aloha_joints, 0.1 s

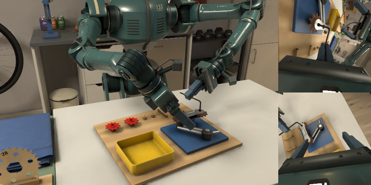R joints 74 18 -54 44 -85 80 -64, 647 -87 931, 9 66 -74, 99 -13 0, 110. L joints 100 39 -124 103 -3 9 0, 502 17 910, 27 -83 -49, 15 -46 87, 3. Torso joints 347. Base. Camera 1187 -393 1271, -87 29 -41, 32 95 -1
[1.745, 0.676, -2.165, 1.792, -0.053, 0.163, -0.004, 0.03, 1.289, 0.306, -0.946, 0.770, -1.492, 1.389, -1.119, 1.00, 0.347, 0.000, 0.000, 0.000]

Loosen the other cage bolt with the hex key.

[1.745, 0.657, -2.167, 1.828, -0.024, 0.040, 0.030, 0.00, 1.290, 0.304, -0.946, 0.764, -1.491, 1.390, -1.123, 1.00, 0.347, 0.000, 0.000, 0.000]
